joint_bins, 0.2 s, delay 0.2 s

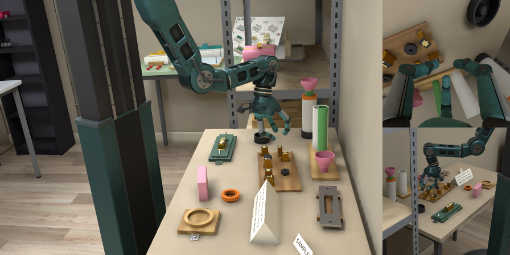R joints -67 17 77 -5 -111 -4, 256 384 86, 19 34 -92, 28 88 39, 33, tips 0 -25 152, 22 13 153, -21 12 153. Torso joints 827. Base. Camera 850 -805 647, -59 72 -36, 79 60 -10

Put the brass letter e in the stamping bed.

126 140 99 114 136 116 57 128 128 128 128 128 128 128 128 128 128 128 128 128
